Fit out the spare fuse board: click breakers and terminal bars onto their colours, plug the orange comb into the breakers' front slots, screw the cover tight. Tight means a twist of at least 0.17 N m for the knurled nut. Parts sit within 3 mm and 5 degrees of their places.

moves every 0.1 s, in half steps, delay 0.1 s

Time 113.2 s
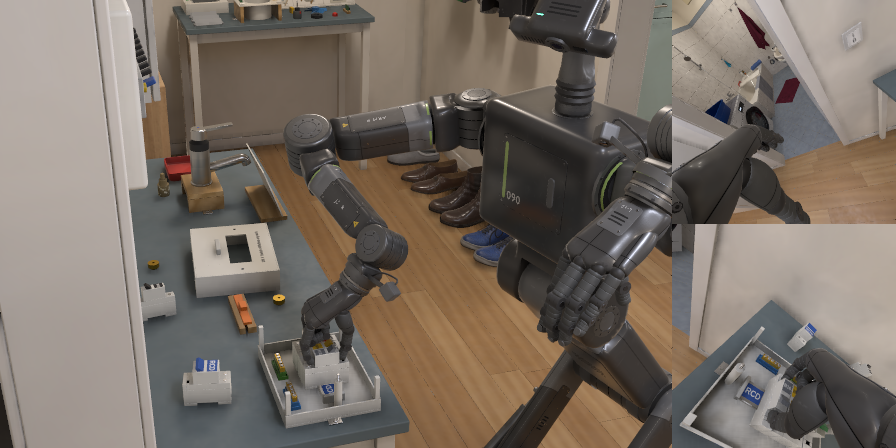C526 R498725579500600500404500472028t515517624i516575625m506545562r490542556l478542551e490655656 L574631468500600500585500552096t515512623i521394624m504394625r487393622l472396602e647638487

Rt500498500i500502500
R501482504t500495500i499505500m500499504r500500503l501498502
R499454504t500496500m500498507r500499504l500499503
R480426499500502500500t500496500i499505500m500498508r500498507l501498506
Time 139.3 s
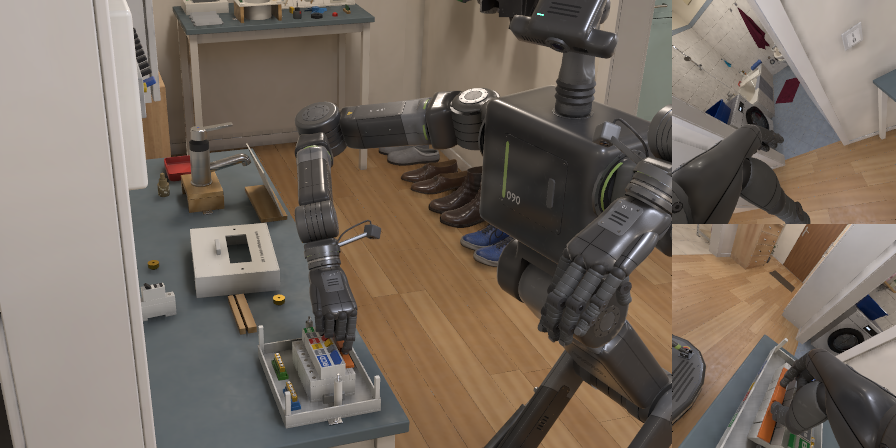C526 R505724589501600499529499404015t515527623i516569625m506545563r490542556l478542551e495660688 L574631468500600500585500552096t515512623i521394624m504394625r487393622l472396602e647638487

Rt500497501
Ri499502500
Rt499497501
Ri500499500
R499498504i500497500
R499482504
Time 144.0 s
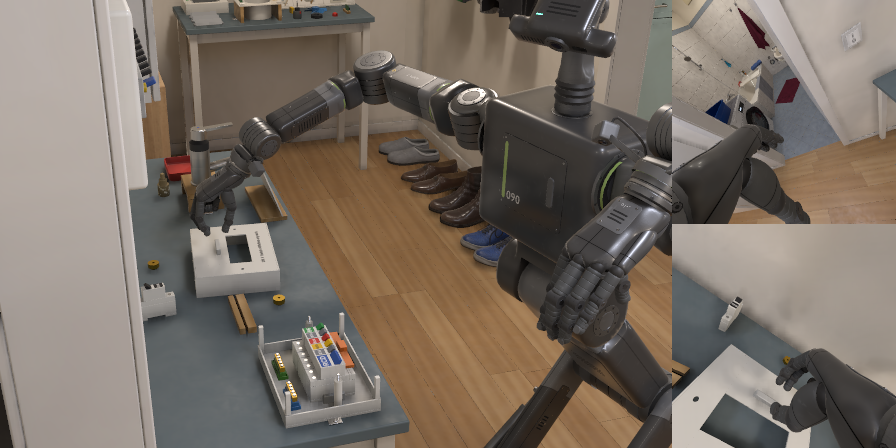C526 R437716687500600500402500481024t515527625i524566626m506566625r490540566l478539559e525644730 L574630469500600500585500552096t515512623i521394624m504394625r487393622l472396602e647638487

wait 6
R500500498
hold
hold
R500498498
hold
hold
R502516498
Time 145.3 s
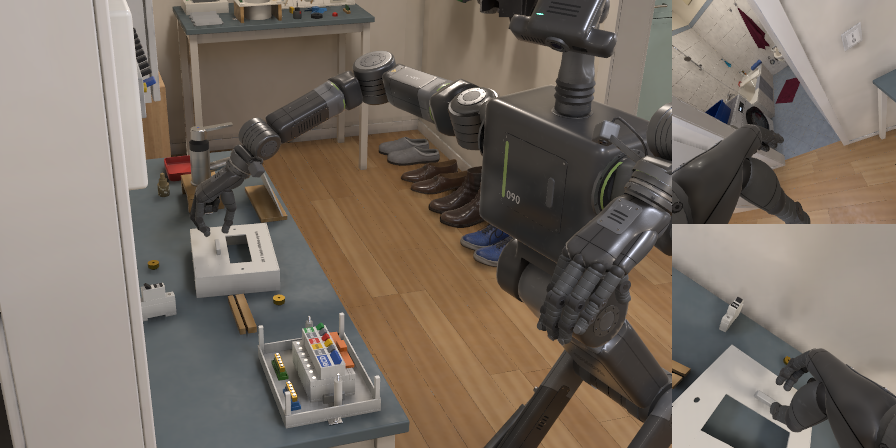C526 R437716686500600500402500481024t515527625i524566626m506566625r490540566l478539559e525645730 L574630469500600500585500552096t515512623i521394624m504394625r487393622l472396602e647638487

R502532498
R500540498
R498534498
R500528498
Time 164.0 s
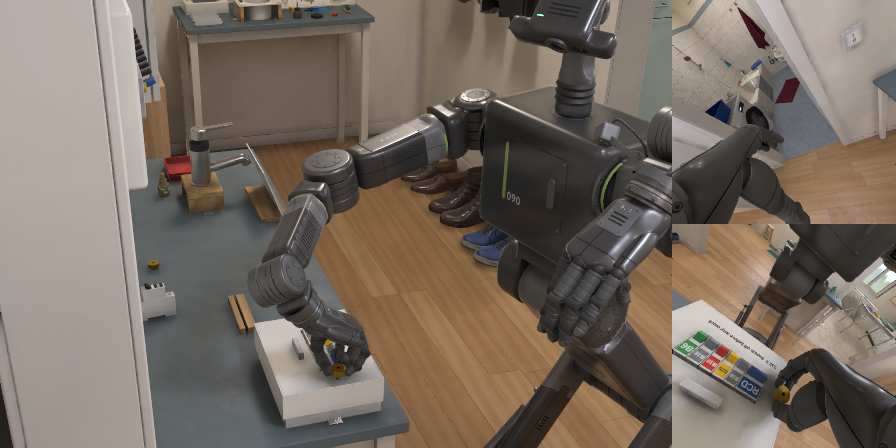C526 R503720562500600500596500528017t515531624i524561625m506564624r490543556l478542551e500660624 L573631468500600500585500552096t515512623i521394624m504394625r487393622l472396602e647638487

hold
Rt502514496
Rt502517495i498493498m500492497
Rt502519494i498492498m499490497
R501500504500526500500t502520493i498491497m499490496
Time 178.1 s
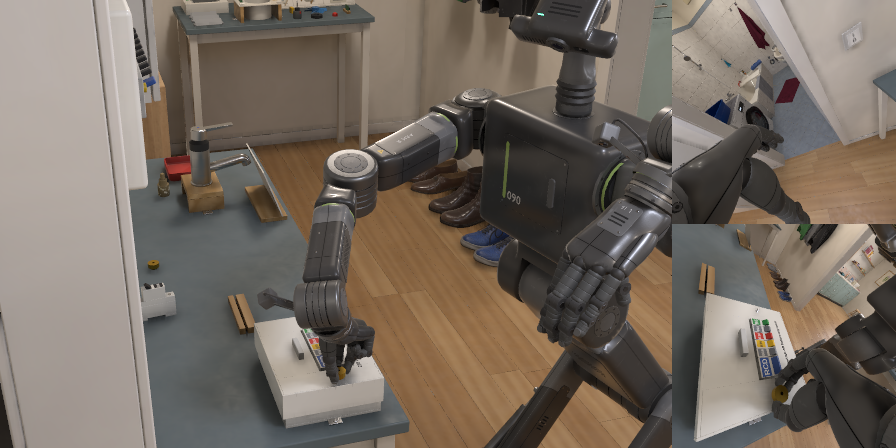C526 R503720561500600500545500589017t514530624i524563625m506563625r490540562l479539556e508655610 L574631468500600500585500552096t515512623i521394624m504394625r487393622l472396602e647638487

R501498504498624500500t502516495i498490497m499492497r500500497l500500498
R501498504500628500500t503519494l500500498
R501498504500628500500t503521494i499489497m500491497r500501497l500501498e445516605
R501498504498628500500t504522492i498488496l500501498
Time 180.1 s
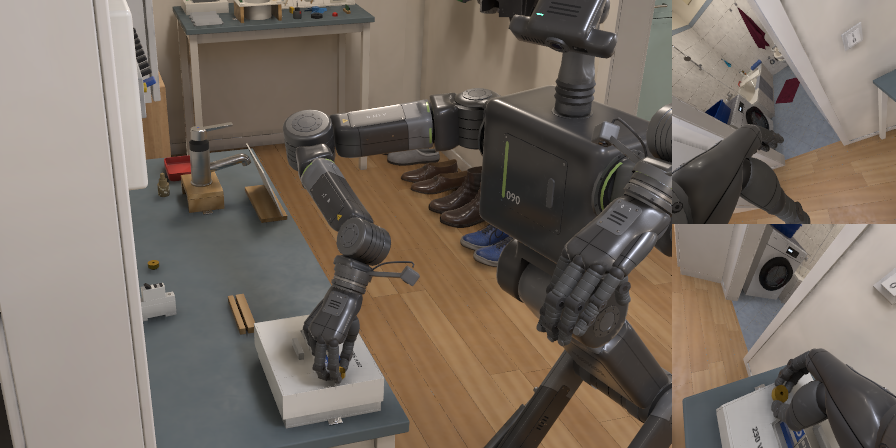C526 R503720562501600500430501429017t515531624i524562625m506562625r490543556l478542551e490655652 L573631468500600500585500552096t515512623i521394624m504394625r487393622l472396602e647638487

R502498502500626502500i498489497e530538393
R502498500500628502500i498490497
R502500502502626500500t503517495i498491497m500493497e542516391
R502500502502628500500t503515496i498492498m500494498e540474394
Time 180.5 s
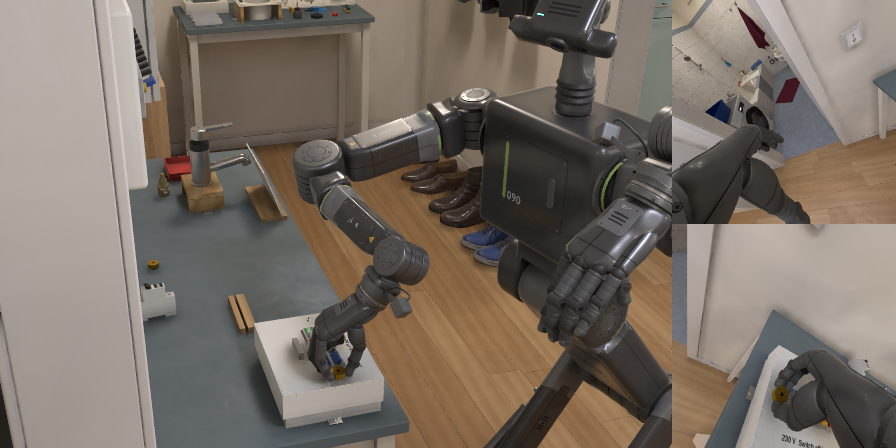C526 R503720562501600499400501508017t514530624i524562625m506562625r490543556l478542551e497662632 L574631468500600500585500552096t515512623i521394624m504394625r487393622l472396602e647638487

R502496502502602502500t502508498i499496499m500497499e533448411
R502494502502554502500t500499500i500499500m499500500
R500492502i500500499m500501500e507478483
R501494504t500498500i500501500e503488491
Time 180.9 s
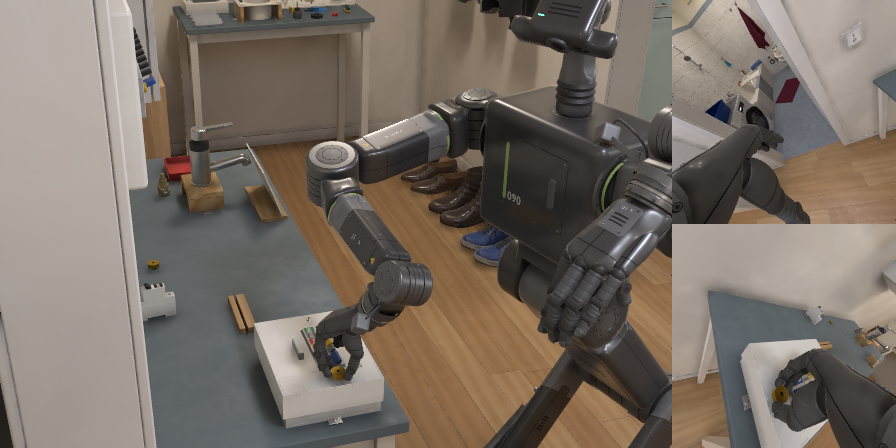C526 R503719562500600500415500553020t514529624i524563626m505563625r490543556l478542551e500655621 L574631468500600500585500552096t515512623i521394624m504394625r487393622l472396602e647638487

Rt501498500i500502500m500502500
Rt501498500i500503500
Rt500497500i500504500m500504500
Rm500502500
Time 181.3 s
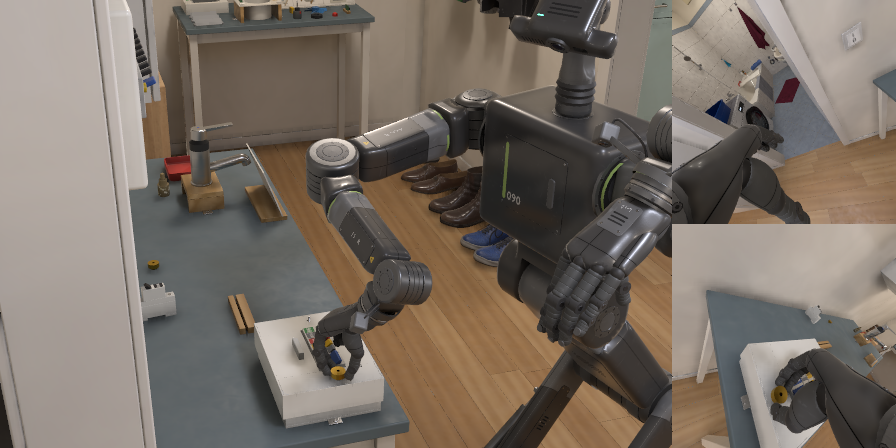C526 R504719562500600500415500552025t515526624i524566625m506566625r490543556l478542551e500654621 L574631468500600500585500552096t515512623i521394624m504394625r487393622l472396602e647638487

R500496502500486500500t500499500i500503500m500502500r500498504l500498504
R500492502500442500500l500499503
R501490504500400500500m501501500r500498507l501498506e466458559
R501492506500380498500e459452580
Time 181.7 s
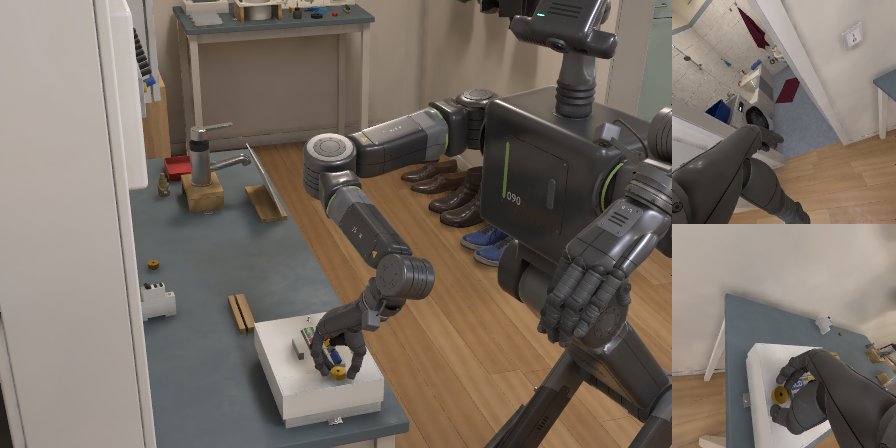C526 R503718561500600500402500518028t514525624i524569625m506568625r490541560l478540554e497650626 L574631468500600501585500552096t515512623i521394624m504394625r487393622l472396602e647638487

R501494506500392498500l500500503e467460577
R501496504500432500500m500501500r500500502l500500502
Rr500500502l500500502
R502498500498496500500
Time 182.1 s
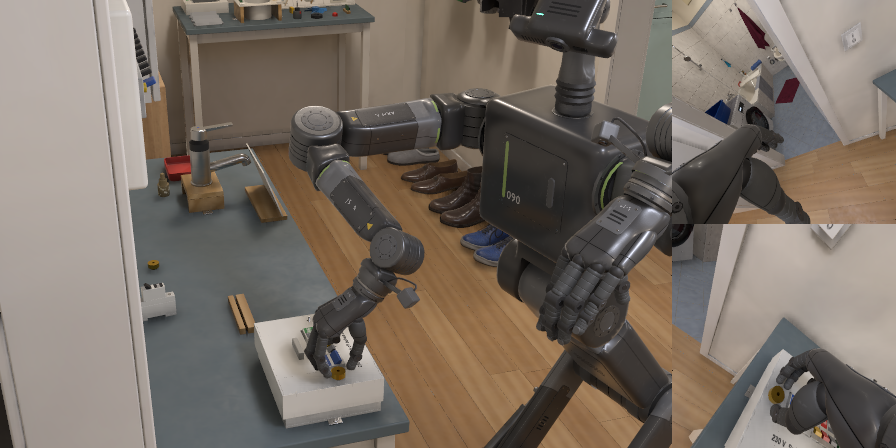C526 R504718562500600500405500468029t514525624i524569625m506569625r490541564l478540558e493644637 L573630468500600500585500552096t515512623i521394624m504394625r487393622l472396602e647638487

Rr500500502
Rr500499501
hold
hold
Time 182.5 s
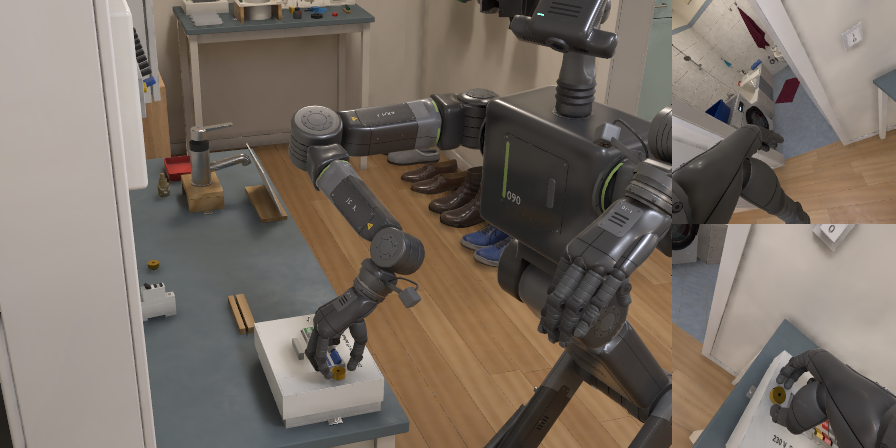C526 R504718562500600500405500468029t514525624i524569625m506569625r490540566l478540559e492645637 L574631468500600500585500552096t515512623i521394624m504394625r487393622l472396602e647638487

hold
Re499532506
R502498500e498558514
R500500502e501572518
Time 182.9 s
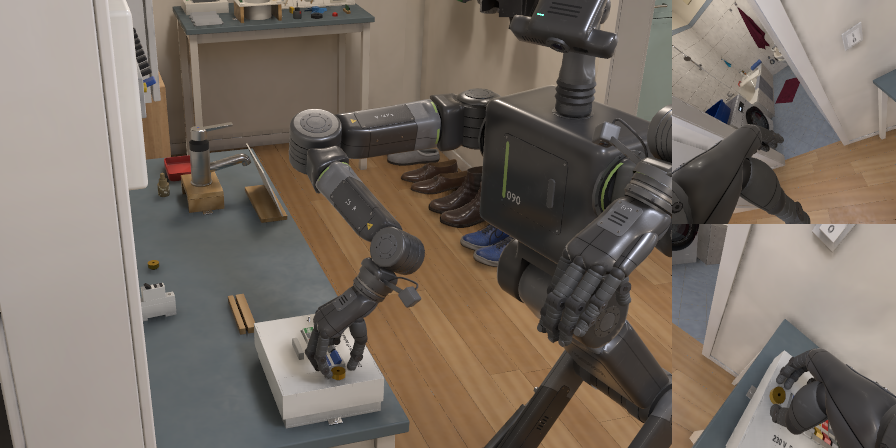C526 R504718562500600500405500468029t514525624i524569625m506569625r490540566l478540559e492646638 L574631468500600500585500552096t515512623i521394624m504394625r487393622l472396602e647638487

Re505566515
Re508558511
hold
R500498502
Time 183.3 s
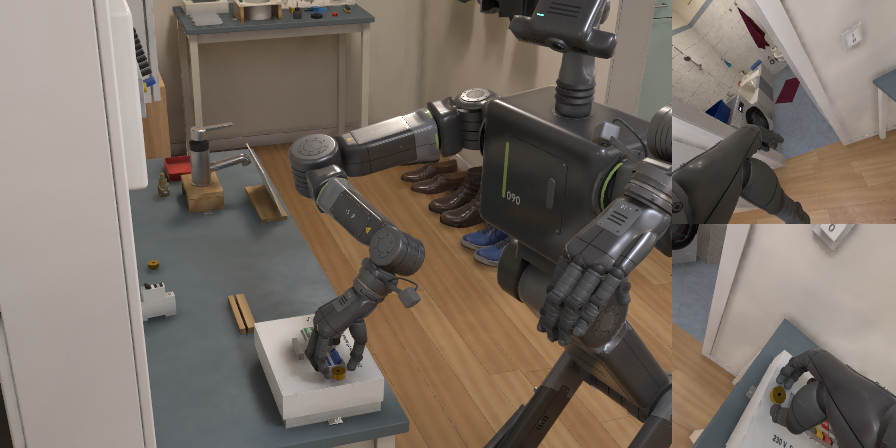C526 R504718562500600500405500468029t514525624i524569625m506569625r490540566l478540559e493660641 L573631468500600500585500552096t515512623i521394624m504394625r487393622l472396602e647638487

hold
hold
R500500502500456500500
R501500504500410500500
R499500506500388500500
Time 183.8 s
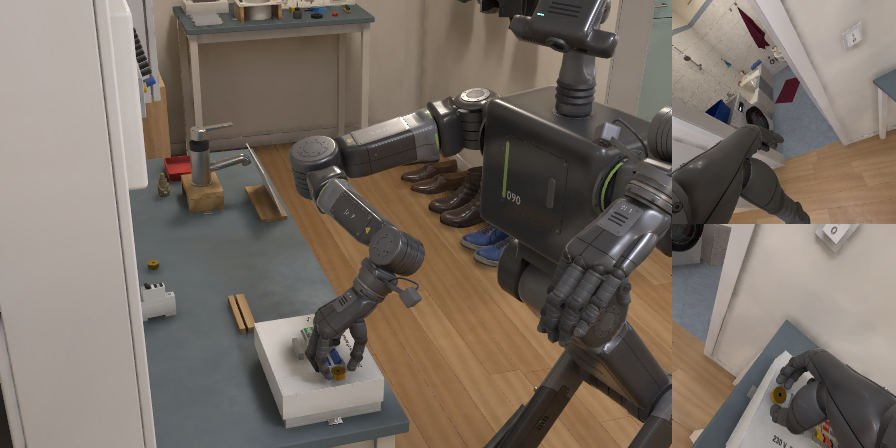C526 R504718561500600500413500451029t514525624i524569625m506569625r490540566l478540559e491659648 L574631468500600501585500552096t515512623i521394624m504394625r487393622l472396602e647638487

R499498506500386498500e485464578
R500498502500398498500e488448551
R500496502498410498500
R500496500498418498500
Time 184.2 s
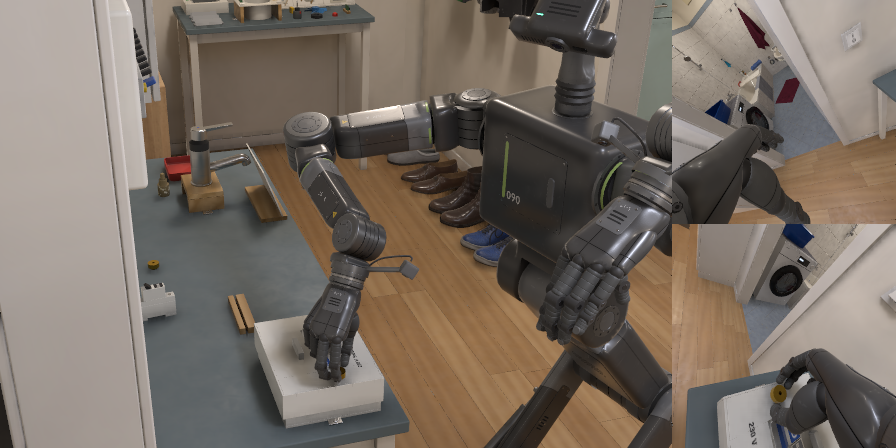C526 R504718562500600501469501405029t514525624i524569625m506569625r490540566l478540559e489651659 L573630468500600500585500552096t515512623i521394624m504394625r487393622l472396602e647638487

R498496502498426498500
R496496503498432500500
R498498502498436500500
R500498500498428500500e505552483
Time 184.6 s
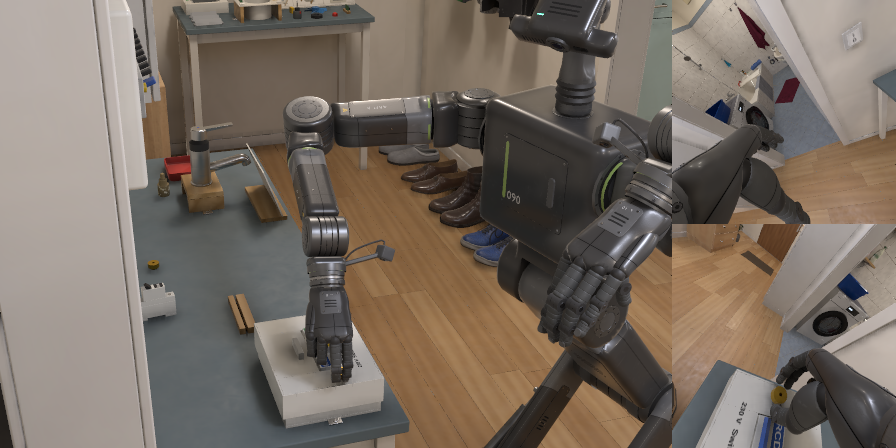C526 R503718562500600501519501402029t514525624i524569625m506569625r490540566l478540559e489649659 L574631468500600500585500552096t515512623i521394624m504394625r487393622l472396602e647638487

R502498502500420500500e512582474
R503498504500410498500
R500498502500400500500
R500498500498390500500
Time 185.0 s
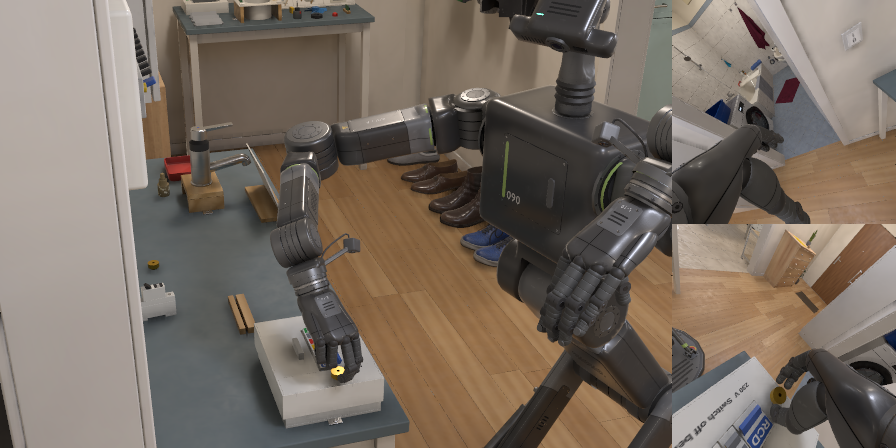C526 R503718562500600501563501422029t514525624i524569625m506569625r490540566l478540559e491660655 L573631468500600500585500552096t515512623i521394624m504394625r487393622l472396602e647638487

R502498500500384500500
R502500502500384500500e533486385
R501498504500382502500
R499498504500382502500e548472388
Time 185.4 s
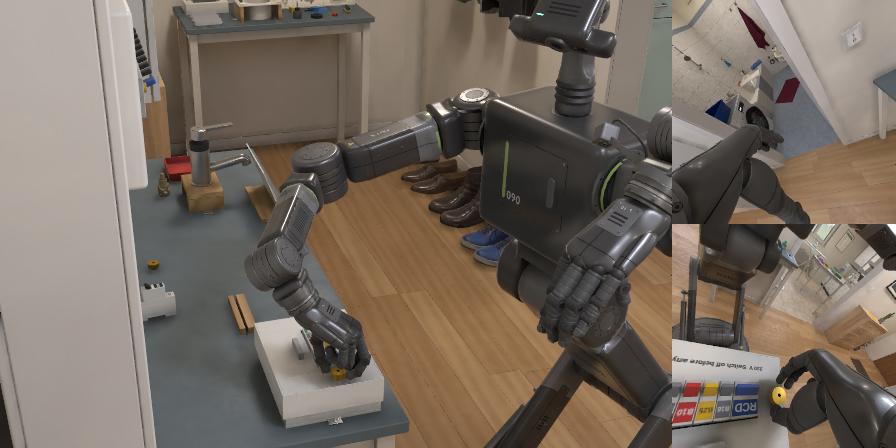C526 R504718561501600500600499499029t514525624i524569625m506569625r490540566l478540559e497660629 L573631468500600500585500552096t515512623i521394624m504394625r487393622l472396602e647638487

R499500504500384502500
R498504502500386502500t501501500
R499508504501386504500t501506499i499497499m500497499e542484438
R498506502501390504500t500502500i500498500m500498500e531478456
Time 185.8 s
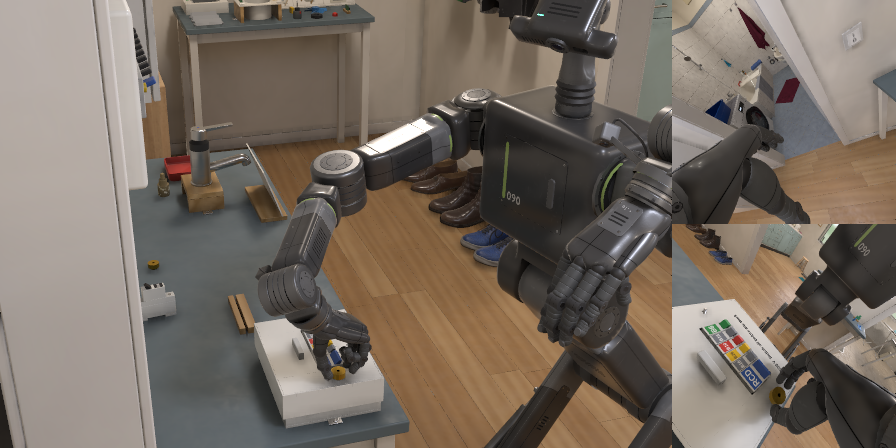C526 R504719562501600500577499564029t515525624i524569625m506569625r490540566l478540559e505657615 L574631468500600500585500552096t515512623i521394624m504394625r487393622l472396602e647638487

R496502503501428504500t500502500i500499500m500499500
R498500502500470502500t501509498i500497499m500497499r500500499l501500499
Rt502518495i499491498m499492497r500500497l501500497
R501498504t502522493i499489497m499490496
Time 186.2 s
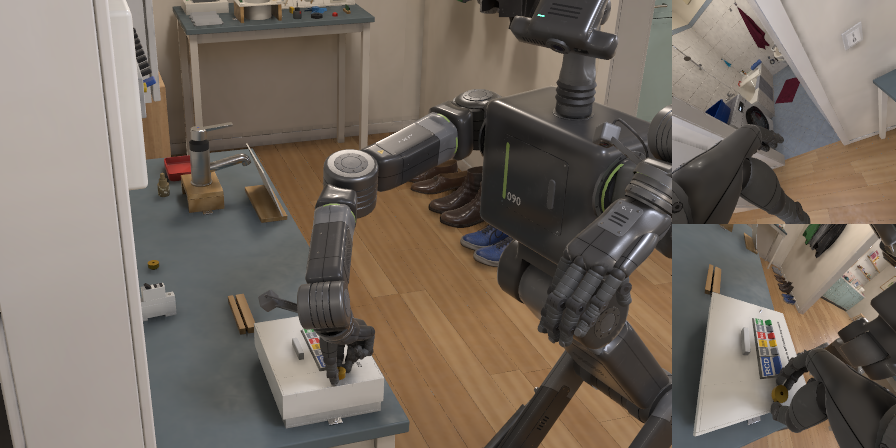C526 R503720561500600500535500594021t515530624i524565625m506566624r490540565l479540559e508655610 L574631468500600500585500552096t515512623i521394624m504394625r487393622l472396602e647638487

Rr500500497
R501498506500508500500t502520493i499491498m500493498r500500497l500500498
R501498506500546500500l500500498
R501498506500588500500r500500497l500501498
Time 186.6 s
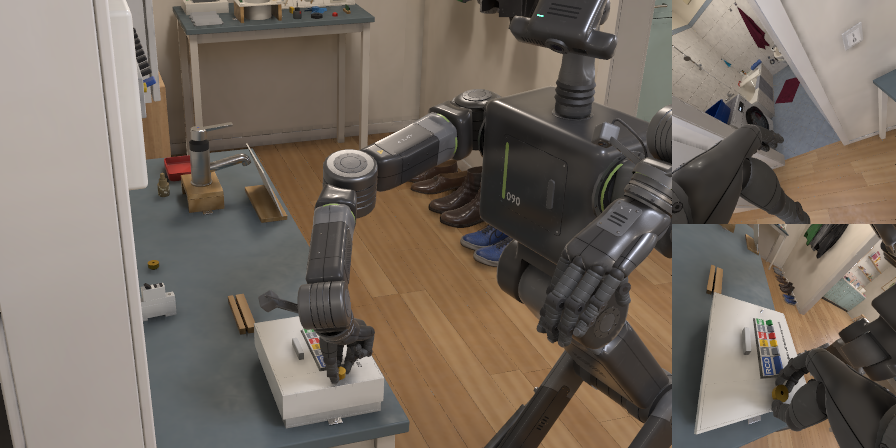C526 R503720561500600500536500593017t515531624i524563624m506563624r490540562l479540556e508655610 L573631468500600500585500552096t515512623i521394624m504394625r487393622l472396602e647638487

R501498504500614500500r500500497l500501498e473518541
R501500504500620500500i498492497l500501498
R501498506500620500500
R503498506498618500500t503520493r500501498l500501498e447516603
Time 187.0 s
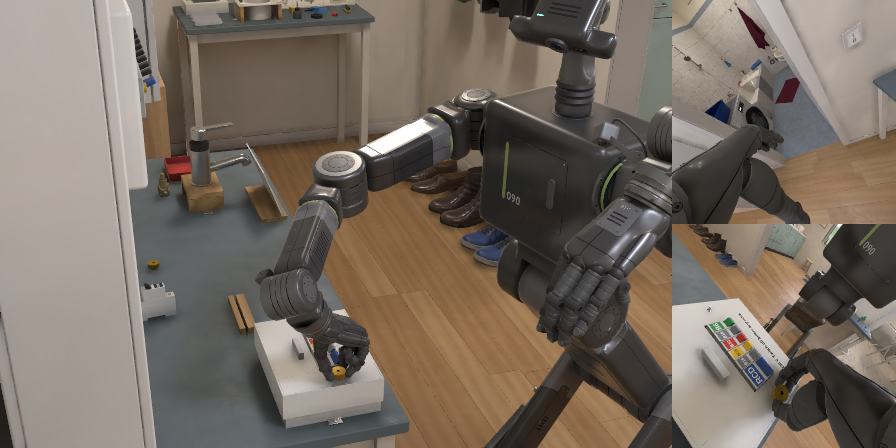C526 R503720561499600501592500540016t514531624i524563625m506563624r491540558l479541553e500659622 L573631468500600500585500552096t515512623i521394624m504394625r487393622l472396602e647638487

R503498504498618500500
R503498504498620498500
R503498504498622498500r499502499e468504617
R503498504498618498500
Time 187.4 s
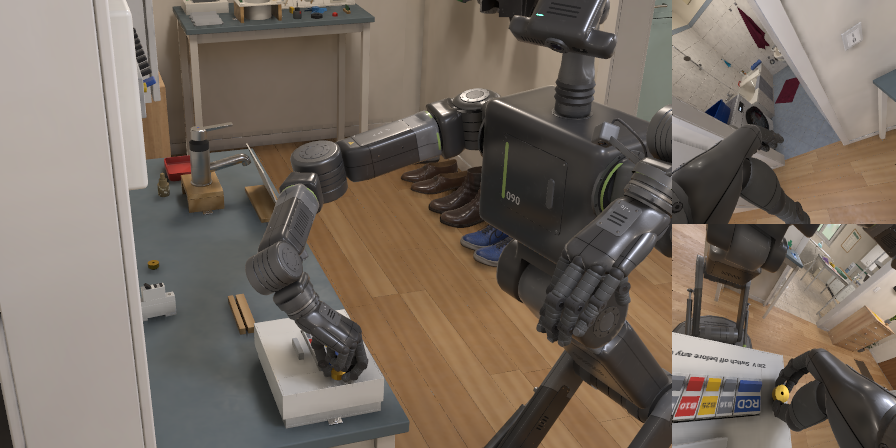C526 R503720562499600501596501471016t514531624i523563624m506563624r491541557l478542551e494661639 L573631468500600500585500552096t515512623i521394624m504394625r487393622l472396602e647638487

R502498502498606498500e482470582
R502498502498592498500
R502498502498584500500
R502498502498576500500e494458523
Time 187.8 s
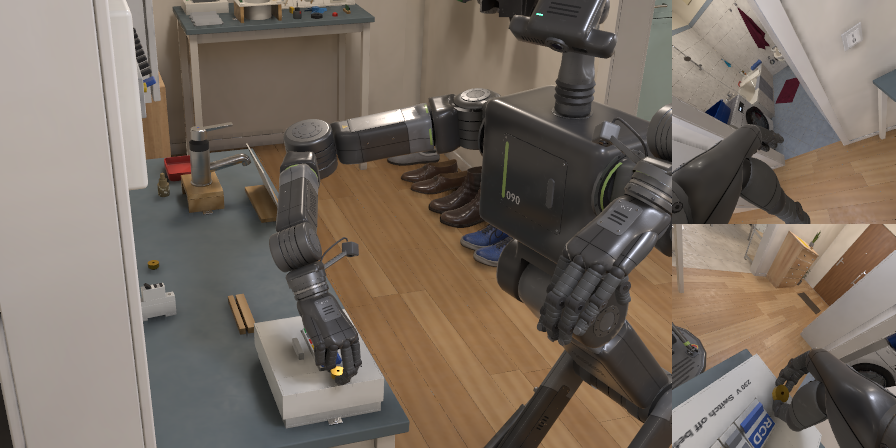C526 R503720562500600501545501411016t514532624i523563624m506563624r490542556l478542551e489655658 L574631468500600500585500552096t515512623i521394624m504394625r487393622l472396602e647638487

R502498502498568498500t505520493r500501500e495454507
R502498502500564498500
R502500502500568498500
R502500502500574500500
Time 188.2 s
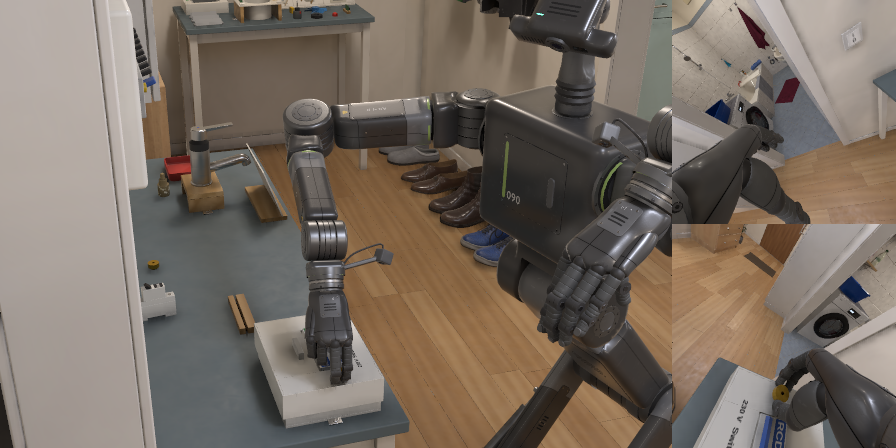C526 R503720562500600501499501400016t515532624i523563624m506563624r490543556l478542551e489649660 L574631468500600500585500552096t515512623i521394624m504394625r487393622l472396602e647638487

R502498502500580500500
R502498502500592500500
R502498500500606500500e510538441
R500498500500614500500
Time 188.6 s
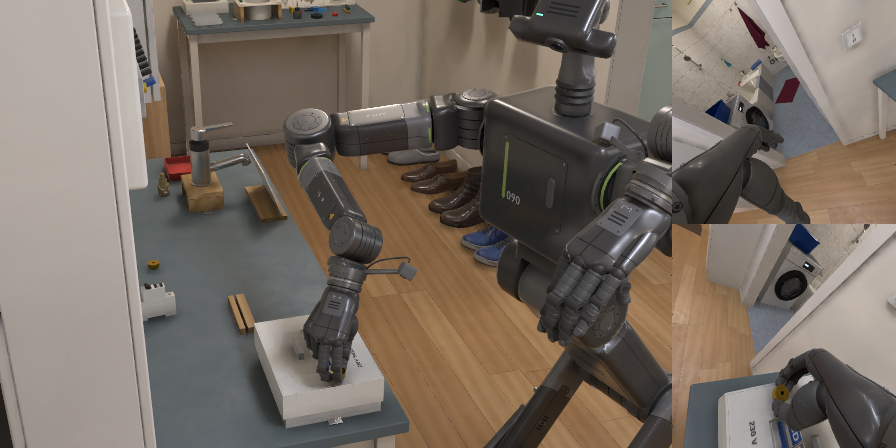C526 R504720562501600500444501417016t515532624i524563625m506563624r490543556l478542551e490656654 L574631468500600500585500552096t515512623i521394624m504394625r487393622l472396602e647638487

R500498500500618502500e524534404
R500498500500618502500
R500498500500618500500e539532400
R500500502502618500500e537502400
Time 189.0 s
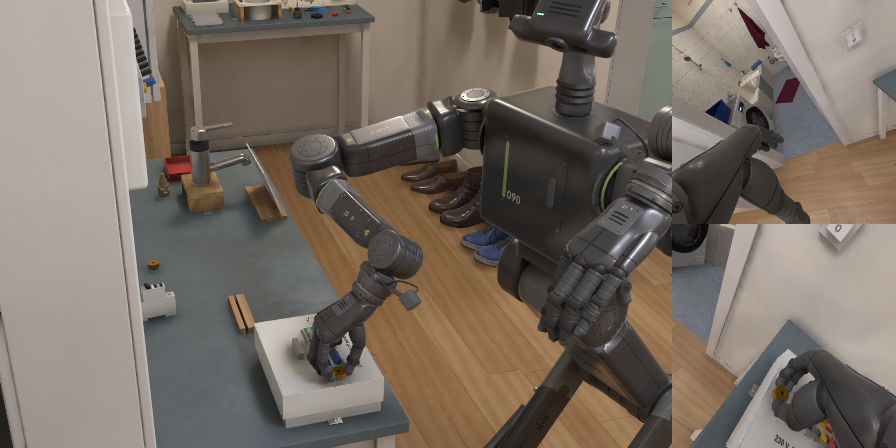C526 R504720562500600499401500484016t515532624i523563625m506563624r490543556l478542551e496663635 L574631468500600500585500552096t515512623i521394624m504394625r487393622l472396602e647638487

R498500502502618500500t504519493e536468402
R498496502502592500500t502509498i499496499m500497499e527458424
R498492502502548500500t500499500i500501500m500500501e515466459
Rm500501500e505478483
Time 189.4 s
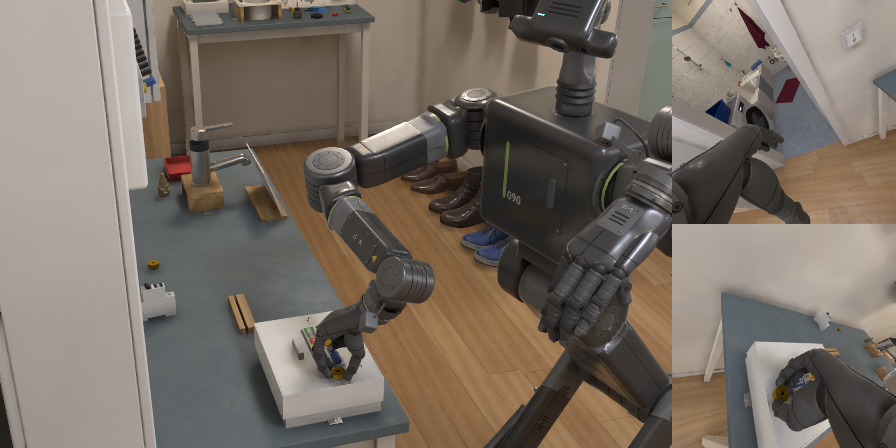C526 R504720561499600499412500547017t515532624i523564625m506563624r490543556l478542551e500658623 L574631468500600500585500552096t515512623i521394624m504394625r487393622l472396602e647638487

Rt501499500i500502500m500502500
R501496504t501499500i500502500m500502499
Rt500499500m500502500
Ri500501500m500501500
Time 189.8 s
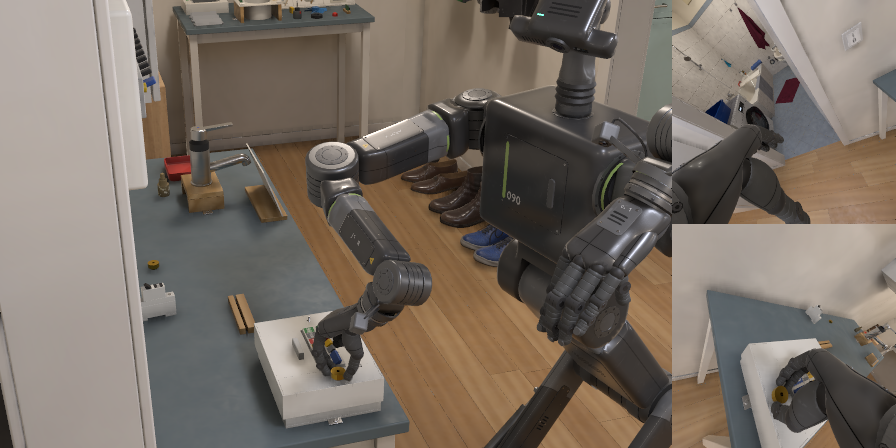C526 R503719562500600499415500552022t515529624i523565625m506565625r490543556l478542551e501656621 L573631468500600500585500552096t515512623i521394624m504394625r487393622l472396602e647638487

R501496504500488500500i500499500e496488503
R501492504500446500500i500499500e483456519
R501490504500402500500t500498500i500501500m500501500r500499502l501498502e466448552
R501492506500378500500r500497504l501498503
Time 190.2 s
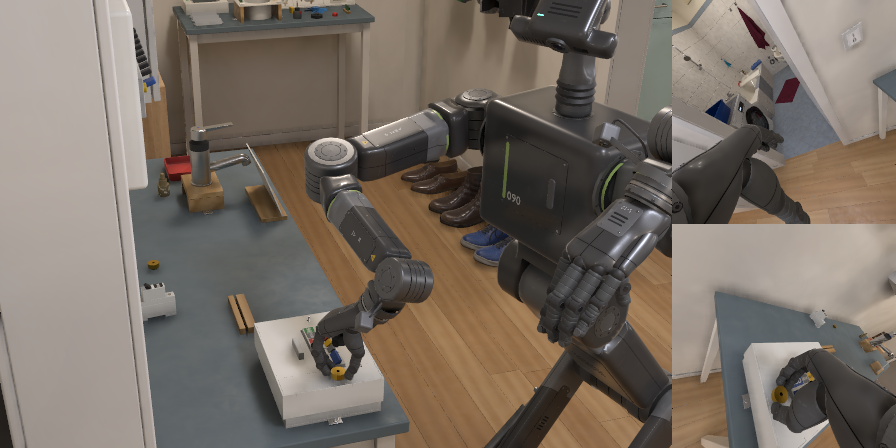C526 R503719561500600500405500531023t515528624i523566625m506566624r490543556l478542551e497649626 L573631468500600501585500552096t515512623i521394624m504394625r487393622l472396602e647638487

R501496506500374500500t500498500
R501496504500374500500i500501500m500501500r500499505l500499505e466468599
R500498502500376498500i500501501m501501501r500500504
R500498502500376498500r500500504e483468588
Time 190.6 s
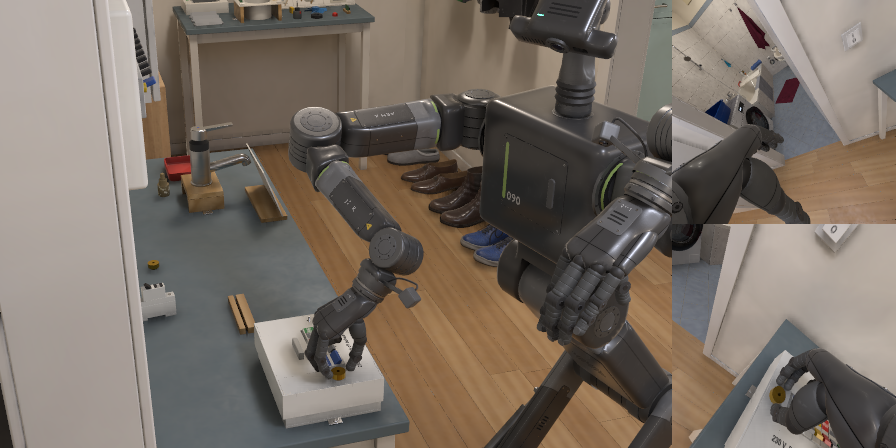C526 R504718562500600500410500456026t514526624i523567625m506567625r490540561l479539555e492645640 L573630468500600500585500552096t515512623i521394624m504394625r487393622l472396602e647638487

R500498502500384500500t501499500l500500502
R500496502498408500500r500500502e497462539
R498498502498434498500r500500502l500500502
R498498502498450498500
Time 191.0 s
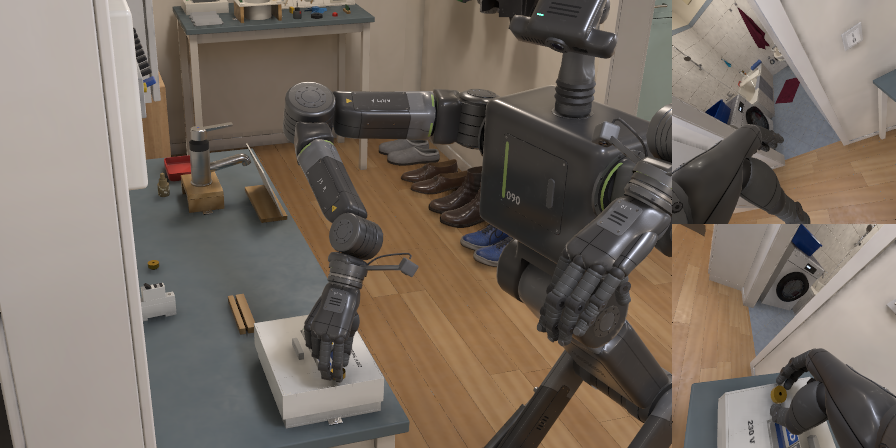C526 R504718562500600501472501404028t515525624i523568626m507568625r490540565l478539559e489636654 L574631468500600500585500552096t515512623i521394624m504394625r487393622l472396602e647639487

R498496500500454498500
R500498502500454500500
R498498500500454500500
R498498502500454500500e495532507
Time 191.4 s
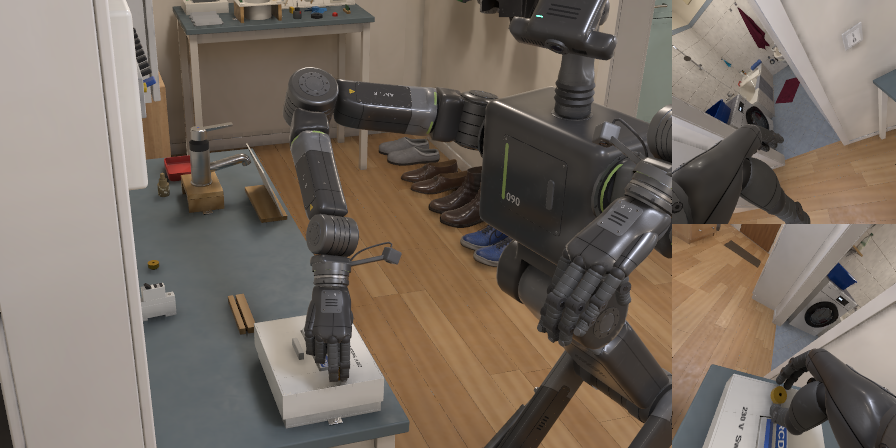C526 R504718562500600501501501400028t515525624i523568626m507568625r490540566l478539560e490631653 L574631468500600500585500552096t515512623i521394624m504394625r487393622l472396602e647639487

R500498500498454500500e490570524
R501500504498452500500e492588524
R501500504500452500500e498582511
R500498502500448500500e503580495
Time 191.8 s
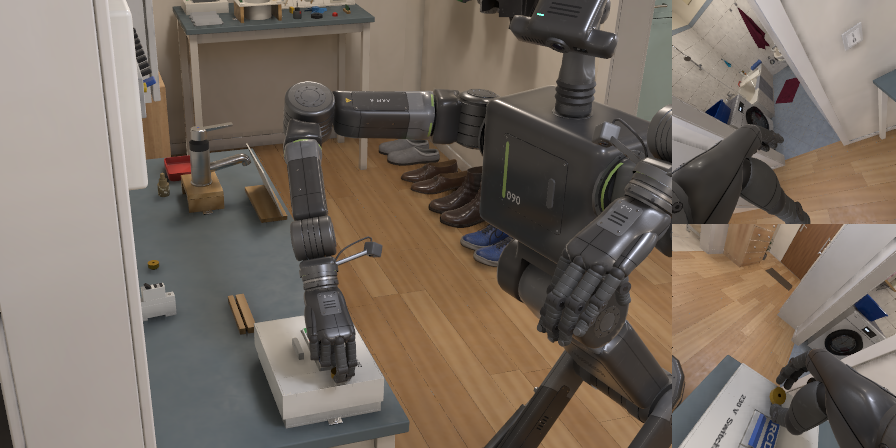C526 R503718562500600500536500407028t515525624i523568626m507568625r490540566l478539560e489645656 L573631468500600500585500552096t515512623i521394624m504394625r487393622l472396602e647638487

R500496500500426500500e512590474
R500500502500402500500
R501500504500384500500
R500498502500376500500
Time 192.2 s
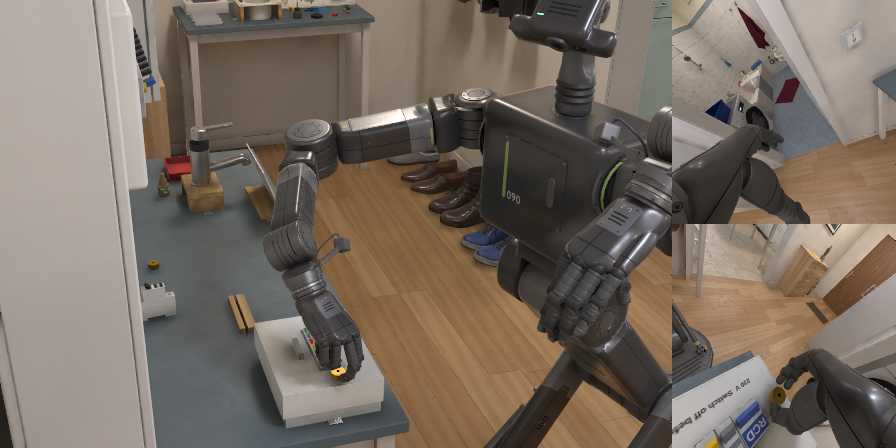C526 R503718562500600501574500432028t515525624i523568626m507568625r490540566l478539560e491658651 L574631468500600500585500552096t515512623i521394624m504394625r487393622l472396602e647638487

R502496502500372500500
R502496502500372500500e547480372
R500500502500370502500
R498502502501372504500t500501500i500499500m500499500
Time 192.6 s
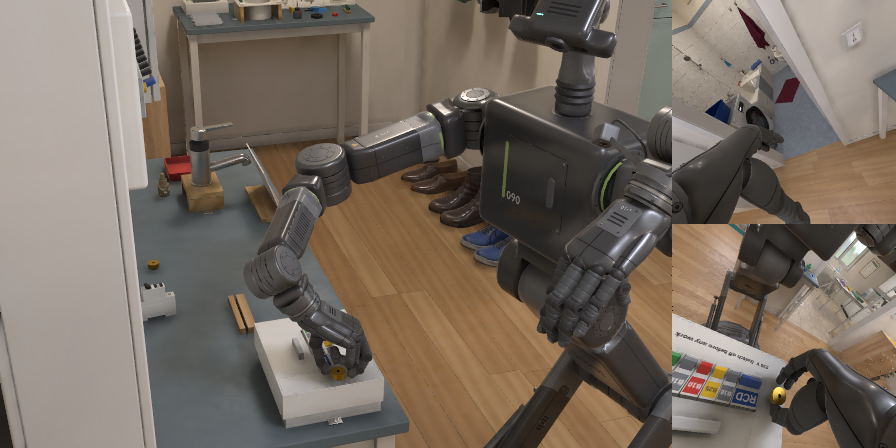C526 R504718562501600500597499524028t515525624i523568626m507568625r490540566l478539560e500658622 L573631468500600500585500552096t515512623i521394624m504394625r487393622l472396602e647638487

R498504502501372504500t500503499i500497499m500498499
R496504503501374504500t500500501i500498500m500498500
R496502503501410504500t500504500i500496500m500496500
R496500503501460504500
